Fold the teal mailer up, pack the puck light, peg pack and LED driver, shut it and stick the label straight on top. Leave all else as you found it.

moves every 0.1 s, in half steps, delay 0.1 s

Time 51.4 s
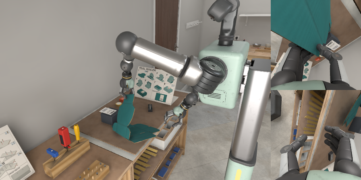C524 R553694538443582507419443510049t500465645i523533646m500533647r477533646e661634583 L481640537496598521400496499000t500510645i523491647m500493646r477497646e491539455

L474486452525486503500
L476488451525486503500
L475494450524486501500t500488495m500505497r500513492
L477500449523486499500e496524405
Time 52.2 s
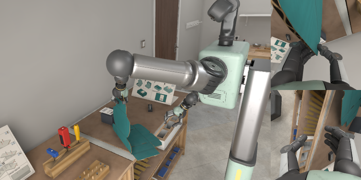C524 R553694539443582507419443510049t500465645i523533646m500533647r477533646e661634583 L469639516485585550403498475000t500511645i523494646m500494646r477497646e486549412

L505520449523496502500e523554407
L512520452521500503500e529548415
L509512470514500503500
hold
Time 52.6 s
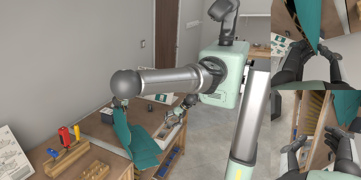C524 R553694538443582507419443510049t500465645i523533646m500533647r477533646e661633583 L470643505483577562404501473000t500511645i523494646m500494646r477497645e491560392

L504498502
hold
hold
hold
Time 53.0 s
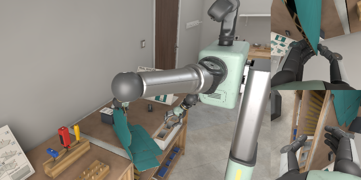C524 R553694539443582507419443510049t500465645i523533646m500533647r477533646e661634583 L470643505483576563404501473000t500511645i523494646m500494646r477497645e492561389

L523498514503516501500
L544498531503532501500
L545498545501534502500
L537498555501530502500
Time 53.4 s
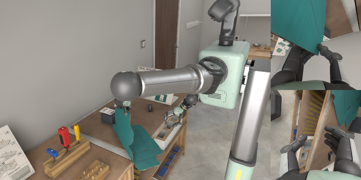C524 R553694538443582507419443510049t500465645i523533646m500533647r477533646e661634583 L476643509492576565401501487000t500511645i523493646m500494646r477497645e491561391

L533498559503530501500r500514492
L532498561502530499500e478488566
L530496562503524501500
L529498564506520501500
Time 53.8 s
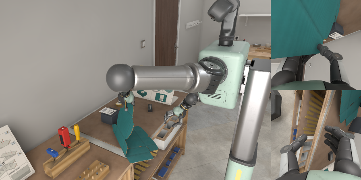C524 R553694538443582507419443510049t500465645i523533646m500533647r477533646e661634583 L483643521505577564400500507000t500512646i523494646m500495646r477497645e486559404

L532500565504520500500t500484493i500507497m500501499
L530502562503518498500t500484493i500503499m500503499r500510494
L527504557503516498500t500487494m500502499r500507496
L524508553502514499500t500488495i500504498m500502499r500505497e493502564
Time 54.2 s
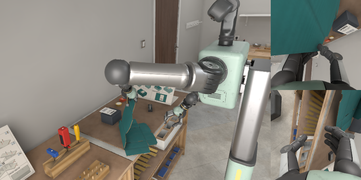C524 R553694539443582507419443510049t500465645i523533646m500533647r477533646e661634583 L489643536513575564402500520000t500512646i523495646m500494646r477500643e483558418

L520514542500508500500t500487495i500505498m500503499r500506497
L515518531501504502500t500486494m500504498r500509496
L505516516t500486494i500505498m500505498r500511494
L497512507502502499500r500513493
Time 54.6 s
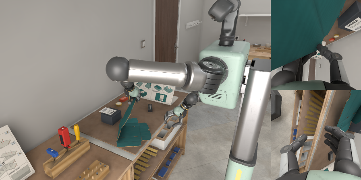C524 R554694538443582507419443510049t500465645i523533646m500533647r477533646e661634583 L494645543516576563403500525000t500510645i523496645m500493646r477497645e482559428

hold
hold
L495486496
L495460492
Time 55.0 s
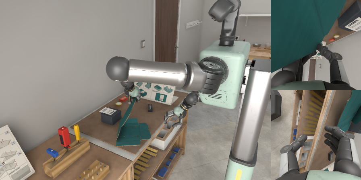C524 R553694538443582507419443510049t500465645i523533646m500533647r477533646e661634583 L493644543516576563403500525000t500510645i523496645m500493646r477497645e482558428

L499442491506502498500
L501436487506500498500t500489495r500508496
L505442490511500498500t500491497m500503499r500504499
L502452496518500498500e505496466
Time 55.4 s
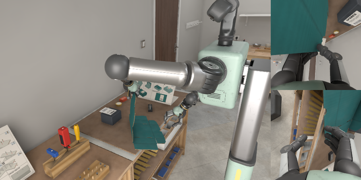C524 R553694539443582507419443510049t500465645i523533646m500533647r477533646e661634583 L492633542517573566403500525000t500510645i523492647m500493646r477501643e482555423

L500474504522502498500e502512473
L498492511524502497500t500491496e498534478
L499504513526500496500t500490496m500504498r500506497e497544481
L499506513526500496500t500491496i500506498
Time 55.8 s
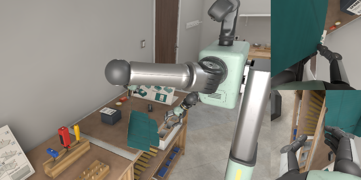C524 R553694539443582507419443510049t500465645i523533646m500533647r477533646e661634583 L492628544519561577403498526000t500510646i523494646m500493646r477499644e483558416

L502504506516500499500m500503499
hold
hold
hold
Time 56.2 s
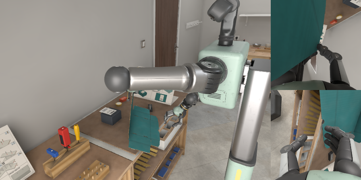C524 R553694539443582507419443510049t500465645i523533646m500533647r477533646e661634583 L492629545520553583403496525000t500511646i523494647m500493646r477500644e483564414

hold
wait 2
L503498501
hold
L503498501500498500500
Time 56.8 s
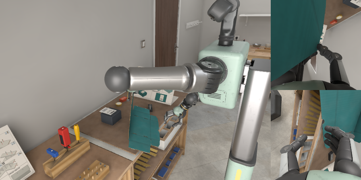C524 R553694539443582507419443510049t500465645i523533646m500533647r477533646e661634583 L492629545520553583403496525000t500511646i523494647m500493646r477500644e483564414

hold
hold
L511510491500506500500
L520520487500512500500i500506497r500505498
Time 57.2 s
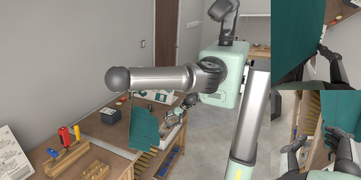C524 R553694539443582507419443510049t500465645i523533646m500533647r477533646e661634583 L492629546519553583403497525000t500511646i523494647m500493646r477499644e483564414

L519526488500510500500
L513530491500506500500
L508536495
L505538497
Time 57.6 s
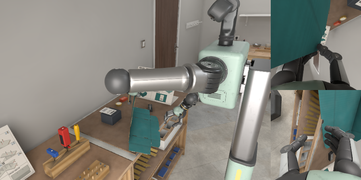C524 R553694539443582507419443510049t500465645i523533646m500533647r477533646e661634583 L495635543525553581405497531000t500511646i523494646m500493647r477500644e482566414

L502534499
L502528499
L502524499
L503520498
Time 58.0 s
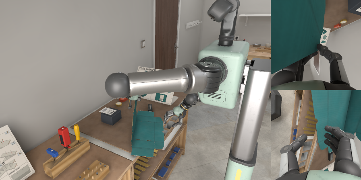C524 R553694539443582507419443510049t500465645i523533646m500533647r477533646e661634583 L496643543525553581405497531000t500511646i523493647m500493646r477500644e482571415

L503512498t500489495i500509496m500504498
Lt500487494m500505497r500505497
Lt500486493i500510495m500506497
hold
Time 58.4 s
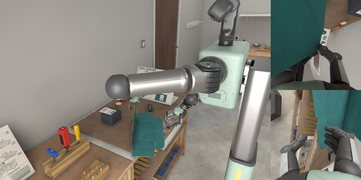C524 R554694539443582507419443510049t500465645i523533646m500533647r477533646e661634583 L496645543525553581405497531000t500510645i523494646m500494646r477500644e482572416

hold
Re483492518 Lr500506497
R501498497e469482537
Re462478541
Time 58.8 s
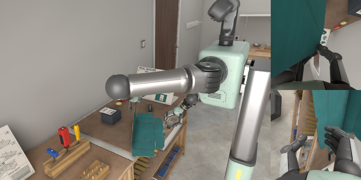C524 R553694538443582507419443510049t500465645i523533646m500533647r477533646e660633584 L496645543525553581405497531000t500510645i523494646m500494646r477500644e482572416

Re463478538
R502500496e462478536
Re460476535
Re461476532
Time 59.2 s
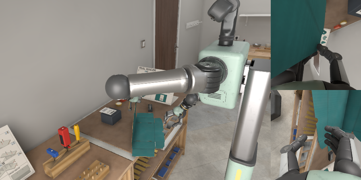C524 R553694539443582507419443510049t500465645i523533646m500533647r477533646e651628593 L496645543525553581405497531000t500510645i523494646m500494646r477500644e482572416

Re462476529
Re461474528
Re458474527
Re458474524
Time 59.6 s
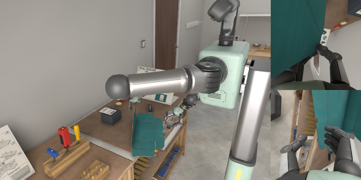C524 R553694539443582507419443511049t500465645i523533646m500533647r477533646e643623599 L496645543525553581405497531000t500510645i523494646m500494646r477500644e482572416

Re457474522
Re456472521
Re452472518
Re451470517
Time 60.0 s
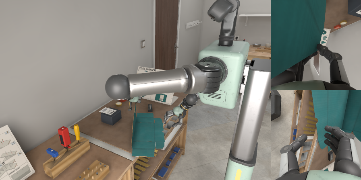C524 R553694539443582507419443511049t500465645i523533646m500533647r477533646e633617604 L496645543525553581405497531000t500510645i523494646m500494646r477500644e482572416

Re452472514
R505500497e468480509 Le498494508
hold
hold
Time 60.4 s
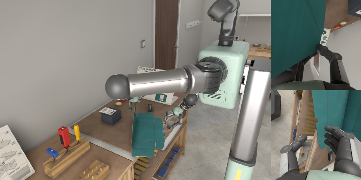C524 R553694539443582507419443511049t500465645i523533646m500533647r477533646e623611607 L495645543525553581405497531000t500510645i523494646m500494646r477500644e482572416

hold
R486522500500496500500 Lt500492496i500506497m500503498r500503498
R469542501500494500500 Lt500499500i500501500m500501500r500501500
R464548499500492500500 Lt500501500i500499500m500499500r500499500
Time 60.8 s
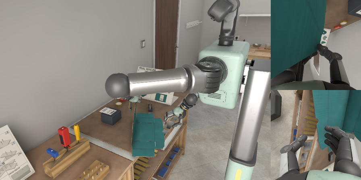C524 R552696539443582507419443510049t500465645i523533646m500533647r477533646e623612606 L496645543525553581405497531000t500510645i523494646m500494646r477500644e482571416

R464542499500492500500e474512488
R465528501e473508491 Lt500501500i500499500m500499500r500498500
R463514502e477506493 Li500499500m500499500
R467506500 L502498496t500504500i500496500m500496500r500494501
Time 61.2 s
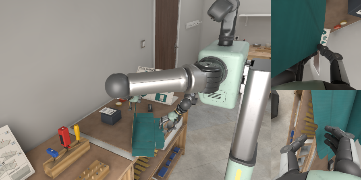C524 R544705539443582505418443506049t500465645i523533646m500533647r477533646e618615604 L496645543525553581405497531002t500512645i523492646m500492646r477499644e482571416

R469500501 L501490494t500508499i500492500m500492500r500485502
R471498502 L502472492t500511499i500489500m500489500r500480502
R474496500 L502452489t500512499i500488500m500487500r500480502
R486498500 L508446483t500512500i500488500m500487500r500485501
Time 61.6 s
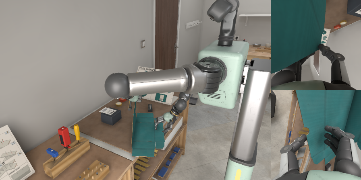C524 R536706540443582504418443506049t500465645i523533646m500533647r477533646e614616603 L495643543525553581405497531014t500518645i523485646m500486646r477488645e482570415

L518448479494500502500t500512500i500488500m500487500r500488501
R502498499 L537460476472496504500t500511500i500488500m500489500r500490500
L557474471449490506500t500507500i500492500r500493500e501414539
L568486466442486509500e506400572
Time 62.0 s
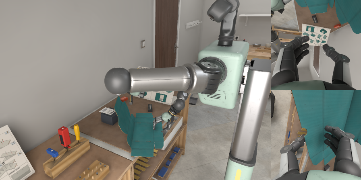C524 R534705539443582504418443506050t500465645i523533646m500533647r477533646e613617602 L499633538523560576405498530042t500531645i523472647m500471646r477471646e483562411

L571494462439484508500
L560504464444478505500
L543516468454468503500
L525530472468456499500
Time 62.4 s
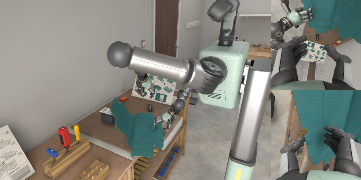C524 R534705540443582504418443506050t500465645i523533646m500533647r477533646e613617602 L513632530512588547402505517049t500534645i523467647m500467646r477467646e486542428

L508542476480444494500e504498554
L502546477486440493500e503506546
L502548477487438494500e501514547
L502546480487440494500
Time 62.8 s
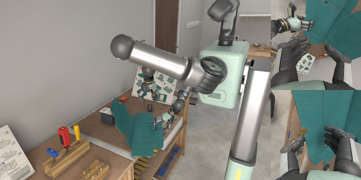C524 R534705540443582504418443506050t500465645i523533646m500533647r477533646e613616602 L516641524500595532403509476049t500534645i523467647m500467646r477467646e487540440

L502546480487440494500
L500548478485438495500
L499548479485440495500
L499548479487438494500e504528543
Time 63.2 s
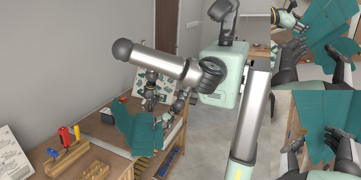C524 R534705540443582504418443506050t500465645i523533646m500533647r477533646e613617602 L516652520493598520425508435049t500534645i523467647m500467646r477467646e487545450

L499548479487440494500
L494556483490444495500
L484564486493454497500
L472578489496466498500
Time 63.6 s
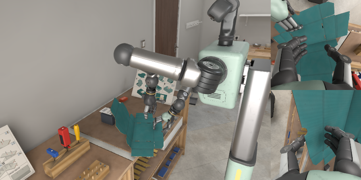C524 R534705540443582504418443506050t500465645i523533646m500533647r477533646e613617602 L515663516492599507461503408049t500534645i523467647m500467646r477467646e487553458

L462586493500476500500e494560506
L455594493501478502500e496564505
L456592495502480503500e497564502
L463584495501484502500e500562500
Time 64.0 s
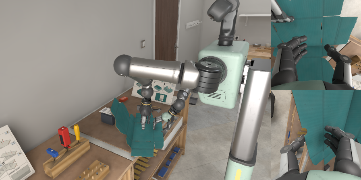C524 R534705540443582504418443506050t500465645i523533646m500533647r477533646e613616602 L507682515491600503483501402050t500534645i523467647m500467646r477467646e486566460

L475570497501488502500e502550503
L486556497e501552494
L496542498503498501500e502550492
L500532500e503538493
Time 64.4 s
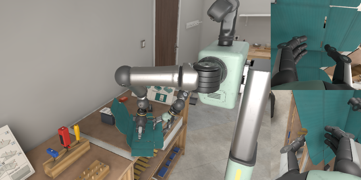C524 R534706540443582504418443506050t500465645i523533646m500533647r477533646e613617602 L500699514490600502492501400050t500534645i523467647m500467646r477467646e486579460

L503532498e504532500
L503518498e504514507
L503512493e503508505
hold
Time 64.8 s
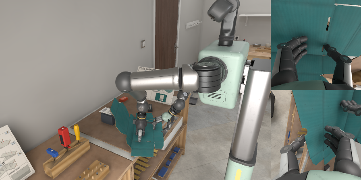C524 R534705539443582504418443506050t500465645i523533646m500533647r477533646e613617602 L500704515490599503493503400049t500534645i523468645m500467646r477467646e486584459

Li500498502
Li500497502
hold
Li500497503
R501500502 Lt500501501i500496503
hold
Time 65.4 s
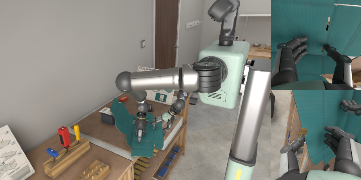C524 R534705540443582504418443506050t500465645i523533646m500533647r477533646e613616602 L500704515491600504493503400049t500534645i523468645m500467646r477467646e486584459

hold
hold
R492488498499500491500 Li500495502
R485478502497498481500e475494497 Li500494502
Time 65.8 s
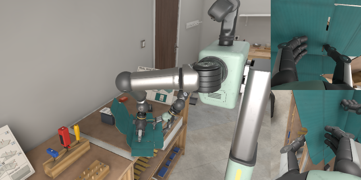C524 R534706540444583504418444506050t500465645i523533646m500533647r477533646e613616602 L500704515491600504493503400049t500534645i523469646m500467646r477467646e486584458

R484472508498498475500e455488496 Li500494503
R480472510498500475500e440482491
R473470517498500468500t500504499e411466483 Lt500502500i500493503
R466468529498500452500t500506499e381446474
